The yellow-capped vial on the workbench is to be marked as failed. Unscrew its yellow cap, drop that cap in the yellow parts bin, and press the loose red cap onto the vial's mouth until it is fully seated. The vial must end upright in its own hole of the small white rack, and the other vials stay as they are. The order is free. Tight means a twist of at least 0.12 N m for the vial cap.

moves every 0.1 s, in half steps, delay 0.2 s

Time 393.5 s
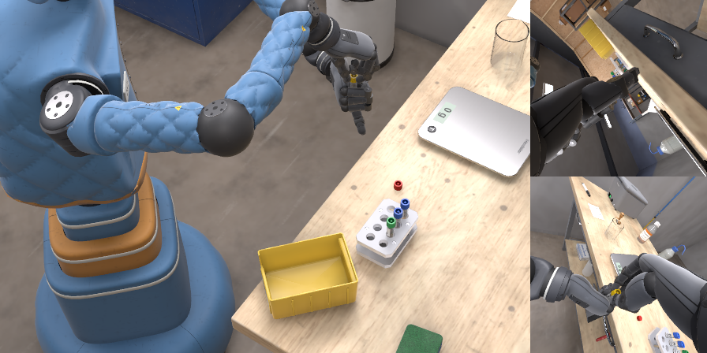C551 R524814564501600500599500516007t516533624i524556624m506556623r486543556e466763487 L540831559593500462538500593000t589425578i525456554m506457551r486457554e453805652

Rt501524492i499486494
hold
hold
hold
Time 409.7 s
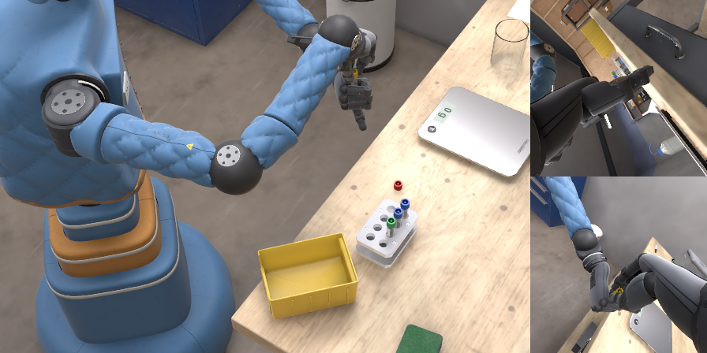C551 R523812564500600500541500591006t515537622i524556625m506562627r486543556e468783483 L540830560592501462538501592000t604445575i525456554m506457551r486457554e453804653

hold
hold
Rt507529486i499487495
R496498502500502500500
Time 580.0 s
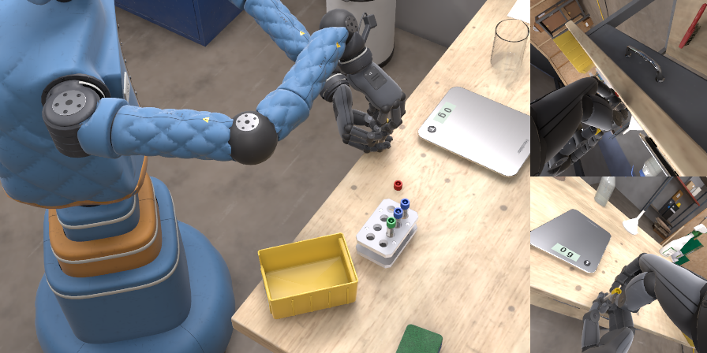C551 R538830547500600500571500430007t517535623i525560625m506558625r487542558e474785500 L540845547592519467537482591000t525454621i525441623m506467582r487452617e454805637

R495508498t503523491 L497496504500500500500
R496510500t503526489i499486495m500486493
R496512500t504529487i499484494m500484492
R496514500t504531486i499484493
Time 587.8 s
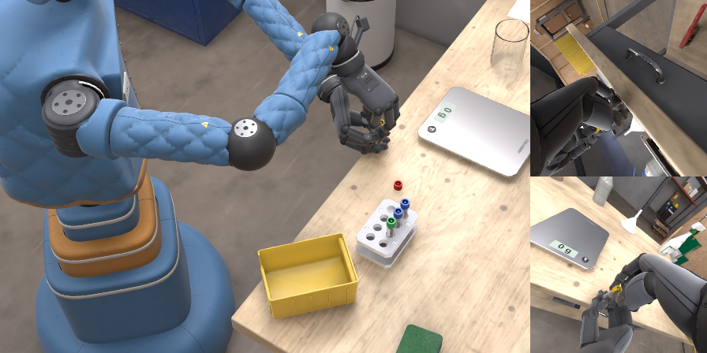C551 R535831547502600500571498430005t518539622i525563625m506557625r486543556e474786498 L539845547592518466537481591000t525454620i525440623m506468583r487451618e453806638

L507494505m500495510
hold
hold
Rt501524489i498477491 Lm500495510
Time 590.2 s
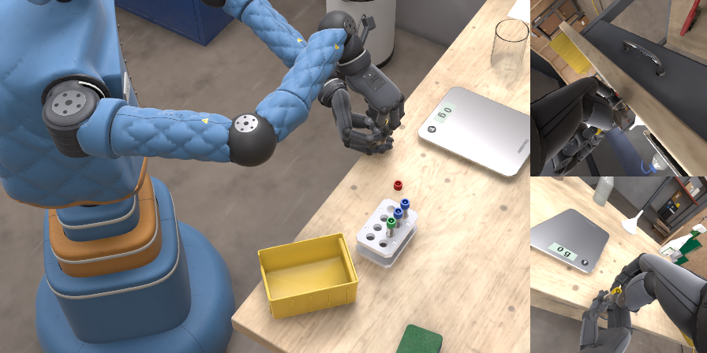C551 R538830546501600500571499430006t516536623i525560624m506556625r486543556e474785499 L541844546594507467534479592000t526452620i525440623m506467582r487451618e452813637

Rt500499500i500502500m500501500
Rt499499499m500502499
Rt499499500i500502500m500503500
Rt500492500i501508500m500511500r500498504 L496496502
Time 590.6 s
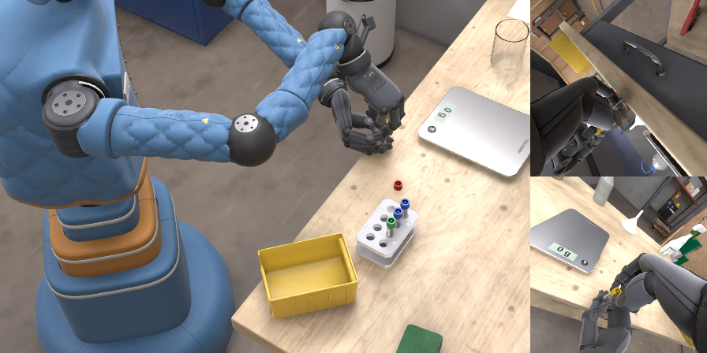C551 R538830546500600500571500430011t516533624i525562625m506557625r486543556e474785499 L541844546594507467534479592000t526452620i525440623m506467582r487451618e452813637

Ri501509500r500497506
Rt501495500i500505500r500498507
Ri500499500m500502500r500499506
hold
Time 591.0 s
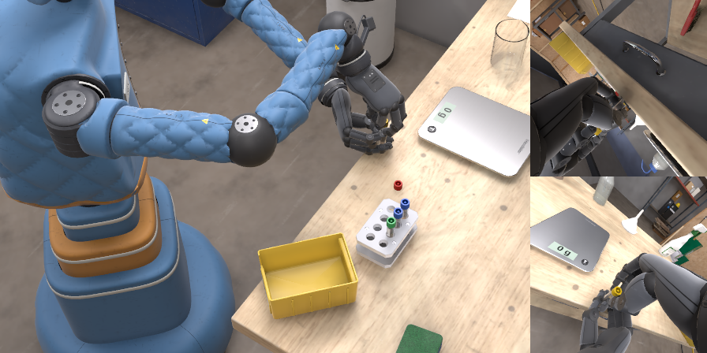C551 R538830546500600500571500430027t516526624i526570625m506568625r487541561e474785499 L541843546594507467534479592000t526452620i525440623m506467582r487451618e452813637

Rr500500502
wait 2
R496494502
R496492502
R496490502
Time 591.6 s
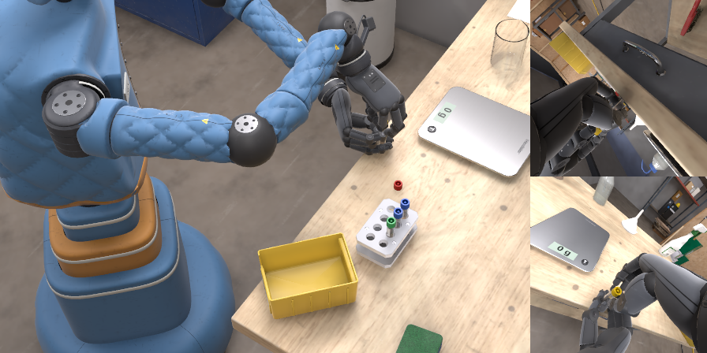C551 R538830546500600500571500430027t517525624i525568625m506569625r487540566e474785499 L541844546594507467534479592000t526452620i525440623m506467582r487451618e452813637

R496488502
R498488501
R498490501
R496492502
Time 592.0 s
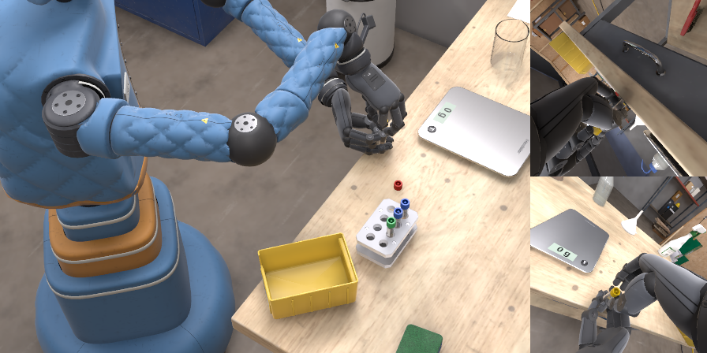C551 R537829546500600500571500430027t517525624i525568625m506569625r487540566e474784499 L541844546594507467534479592000t526452620i525440623m506467582r487451618e452813637

hold
hold
hold
L496496502502500499500
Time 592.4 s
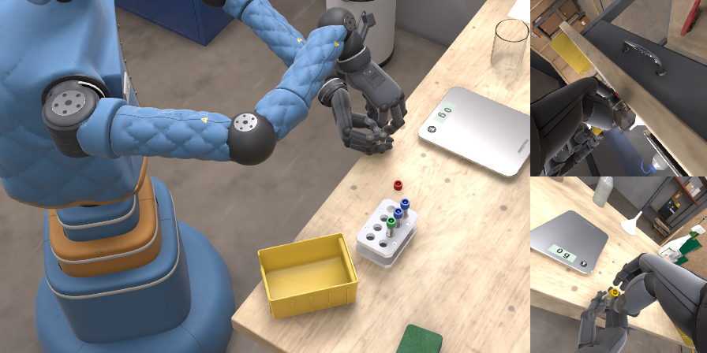C551 R537828546500600500571500430027t517525624i525568625m506569625r487540566e474784499 L541844546594507467534479592000t526452620i525440623m506467582r487451618e452813637

L496498500504500495500
R497498499 L496498500504500495500
L496498500504500495500
L496498502505500497500
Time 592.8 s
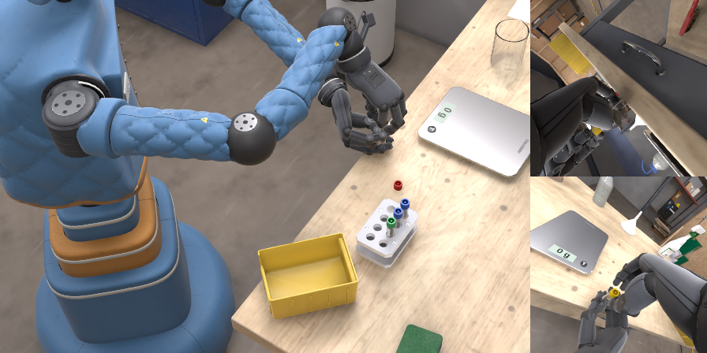C551 R537828546500600500571500430027t517525624i525568625m506569625r487540566e474784499 L540844546594506467534477591000t526452620i525440623m506467582r487451618e452813637

R496498502 L496498500505500497500
hold
hold
hold
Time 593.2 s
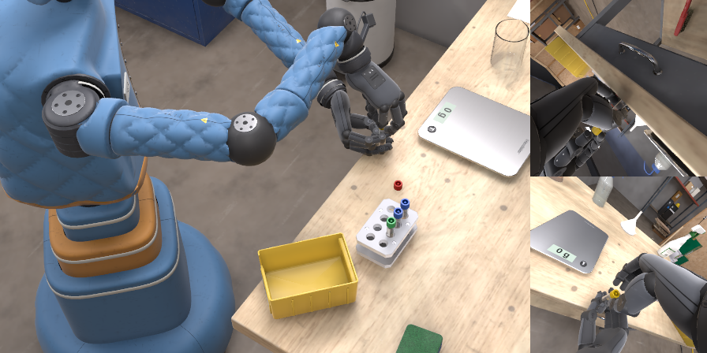C551 R537828546500600500571500430027t517525624i525568625m506569625r487540566e474784499 L540844546594505467533473590000t526452620i525440623m506467582r487451618e452812637

hold
hold
R498494501t500506500i499494500m500495500
hold
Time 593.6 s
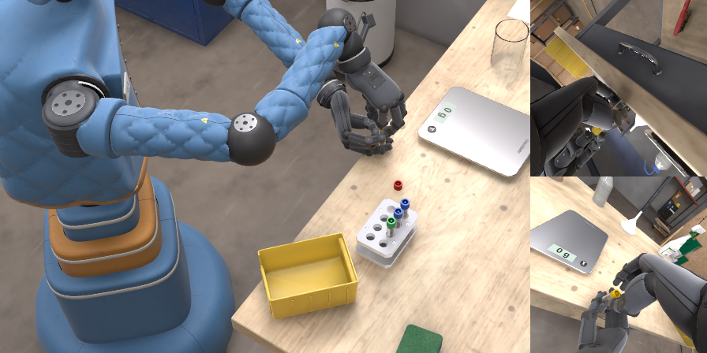C551 R537828546500600500571500430027t517525624i525568625m506569625r487540566e474784499 L540844546594505467533473590000t526452620i525440623m506467582r487451618e452812637

R496494502t500506500i499494500m500495500
Rt500505500i499494500m500495500
Rt500505500i499494500m500495500
Rt500505500i499493500m500495500
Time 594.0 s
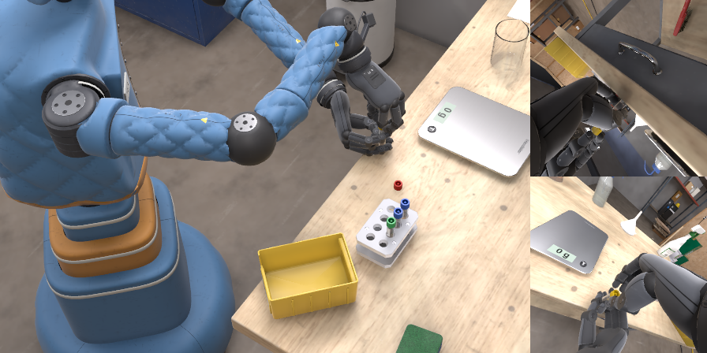C551 R537828546500600500571500430015t517531624i525562625m506563625r487540566e474784499 L540844546594505467533473590000t526452620i525440623m506467582r487451618e452812637

Rt500505500i500498500m500499500
Rt500504499i500497499m500498499
Rt501507497i500496498m500497498r500500498
Rm500496498r500500497
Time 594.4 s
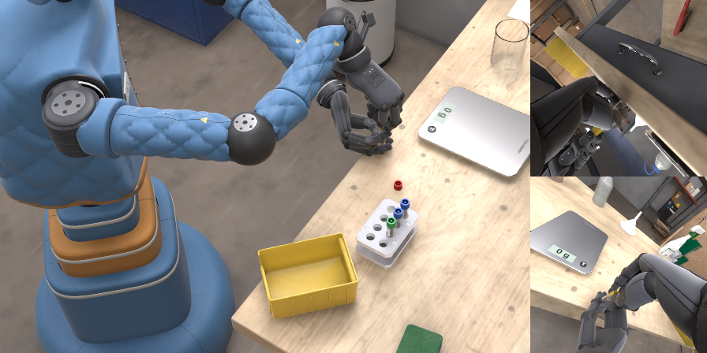C551 R537827546500600500571500430007t517535624i524557626m506560625r487540566e474784499 L540844546594505467533473590000t526452620i525440623m506467582r487452618e452812637

Rt501507498i500494498m500495498r500500497
Rt500506499r500500497
Rt500505499i500495499m500495499r500500497
Rt500505498r500500497
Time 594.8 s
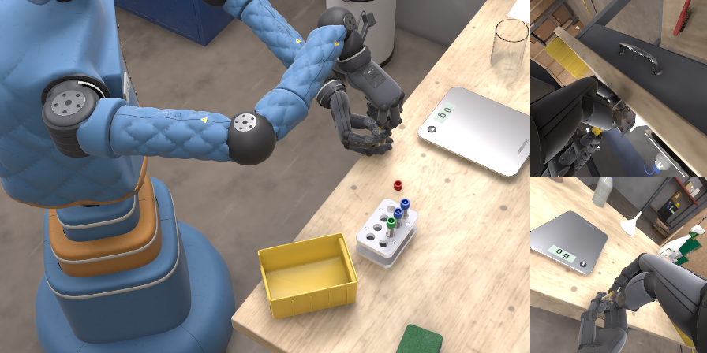C551 R538827546500600500571500430000t517540622i524554624m506558624r487540563e474783499 L540844546594505467533473590000t526452620i525440623m506467582r487452617e452812637

Rm500495498r500500497
hold
Rt501508497i500496498m500495497r500501498
R496504500t501510497i500495498m500494497
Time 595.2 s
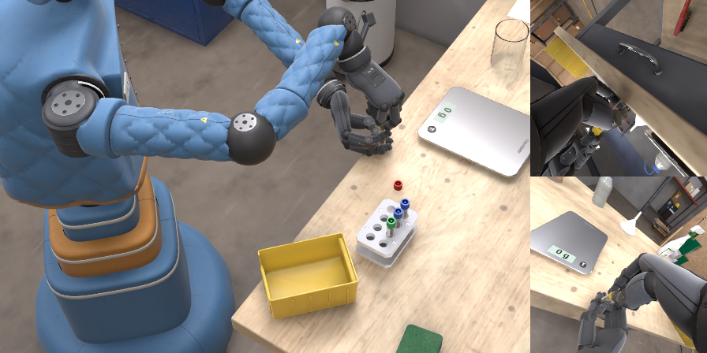C551 R538827546501600500571500430000t517540622i524553624m506557625r487540559e474783499 L540844546594505467533473590000t526452620i525440623m506467582r487452617e452812637

R496506500t501511496i500494498m500493497r500502499
R496510500t501512496
R496512500t502513495i499493497m500492496
R496514500t502514495
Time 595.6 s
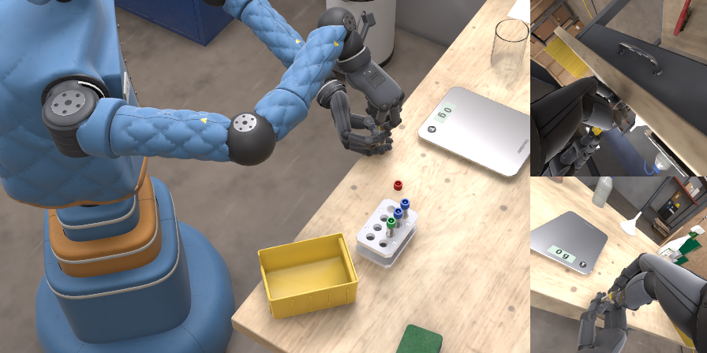C551 R538827546501600500571499430000t517541622i524553624m506557624r487542558e474784499 L540844546594505467533473590000t526452620i525440623m506467582r487452618e452812637

R494518501
R493520499
R493524499
R493528499
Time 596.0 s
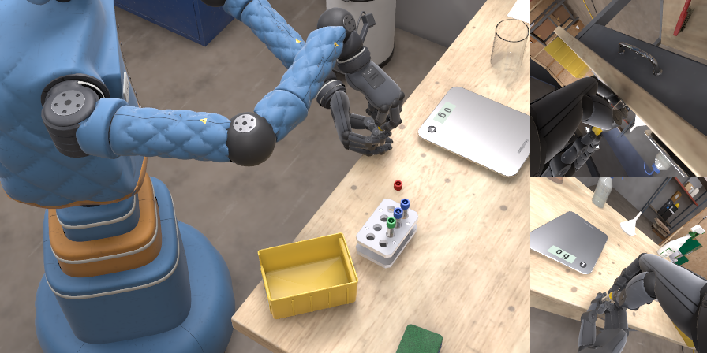C551 R538828546501600500571499430000t517541622i524553624m506558624r486542557e474784498 L540844546594505467533473590000t526452620i525440623m506467582r487452617e452812636

R493530499
R493532499
hold
hold
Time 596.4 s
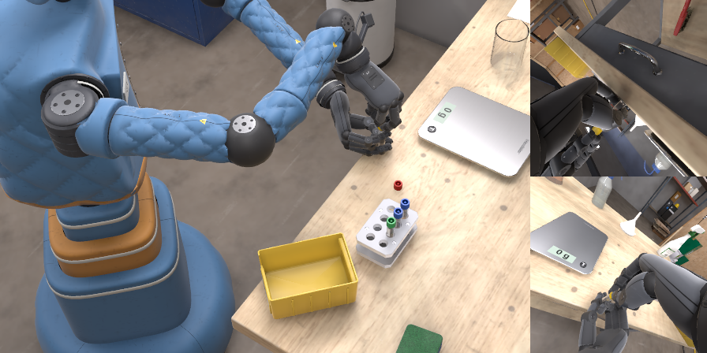C551 R537828546502600500571499430000t517541622i524553624m506558624r486542557e474784498 L540844546594505467533473591000t526452620i525440623m506467582r487452618e452812636

R493534499 L496494502
R492538498 L496492502
R492540498 L498488501
R492542498 L498484501
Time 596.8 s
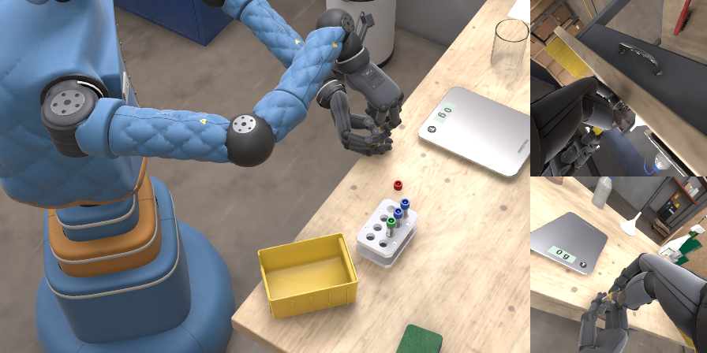C551 R538828546502600500571499430000t517541622i524553624m506558624r486542557e474784498 L540844546594505467533473591000t526452619i525440623m506467582r487452618e452812636

L498480501
L498476501
L497472499
L497470499
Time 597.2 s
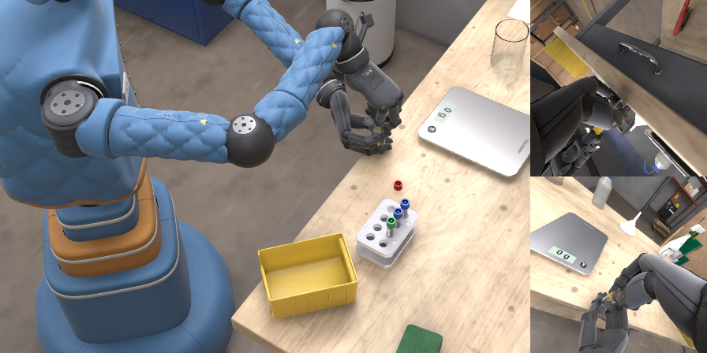C551 R537828546502600501571499430000t517541622i524553624m506558624r486542557e474785498 L540844546594505467533472590000t527451619i525440623m506467582r487452618e452812637

L497472499
L497474499
hold
hold
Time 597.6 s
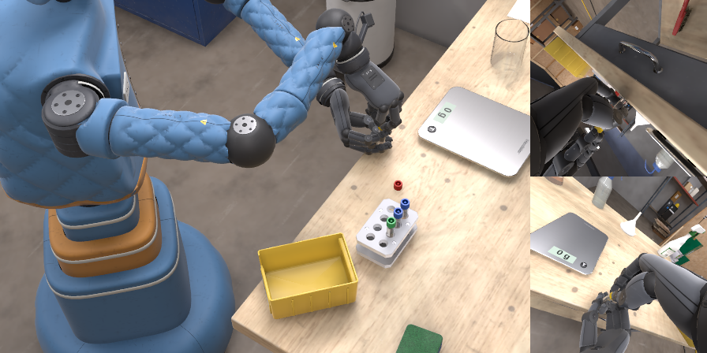C551 R538828546502600501571499430000t517541622i524553624m506558624r486542557e474784498 L540843546594505467533472590000t528451619i525439623m506467582r487451618e452811637

L497480499
L497486499
R494538497 L497492499
R494534497 L497496499
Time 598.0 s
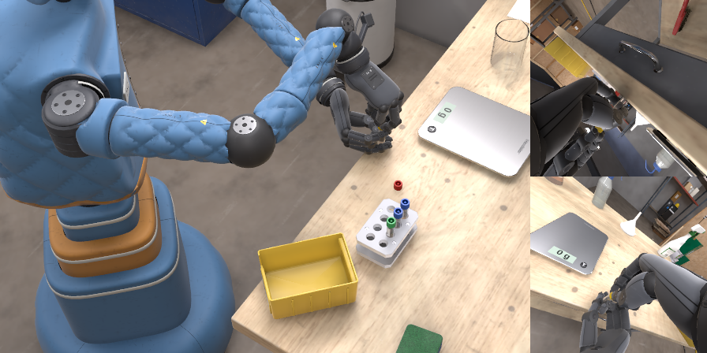C551 R537828546502600501571499430000t517541622i524553624m506558624r486542557e474784498 L540842546594505467532472590000t528451619i525439623m506467582r487451618e452811637

R495526498 L497500499
R495518498 L497502499
R497510499
R497502499
